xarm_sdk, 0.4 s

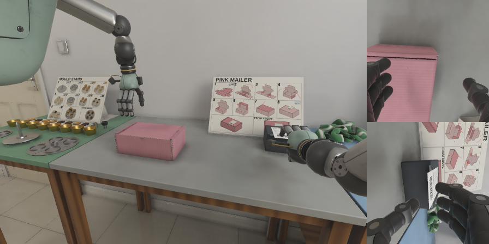R 628 -435 867, 96 13 -25, 25 4 97, 24, tips 0 -22 145, 23 20 147, 0 20 147, -23 20 147. L 627 167 941, 11 0 -99, 99 6 11, 105, tips 0 62 145, 23 -61 146, 0 -61 146, -23 -61 147. Base. Camera -16 -313 1121, 88 35 -31, 36 -93 -2
right.set_servo_cartesian([627.7, -434.6, 867.0, 104.7, 0.3, 98.1])
right.set_gripper_position(165)
right.move_thumb(0.0, -21.8, 144.9)
right.move_index(23.0, 19.8, 146.9)
right.move_middle(0.0, 20.4, 146.6)
right.move_ring(-23.0, 20.0, 146.9)
left.set_servo_cartesian([626.8, 167.1, 941.1, 173.8, 0.1, 93.7])
left.set_gripper_position(710)
left.move_thumb(0.0, 61.9, 145.3)
left.move_index(23.0, -60.8, 146.4)
left.move_middle(0.0, -61.2, 146.3)
left.move_ring(-23.0, -60.6, 146.7)
base.move(0.0, 0.0, 0.0)

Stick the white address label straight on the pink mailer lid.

right.set_servo_cartesian([643.3, -434.9, 861.7, 104.7, 0.3, 98.3])
right.set_gripper_position(123)
right.move_thumb(0.0, -18.3, 144.4)
right.move_index(23.0, 16.3, 146.4)
right.move_middle(0.0, 17.4, 146.1)
right.move_ring(-23.0, 17.0, 146.4)
left.set_servo_cartesian([626.1, 168.1, 941.1, 173.9, 0.1, 93.7])
left.set_gripper_position(652)
left.move_thumb(0.0, 56.4, 145.3)
left.move_index(23.0, -54.8, 146.4)
left.move_middle(0.0, -55.2, 146.3)
left.move_ring(-23.0, -55.6, 146.7)
base.move(-0.1, 0.0, 0.0)
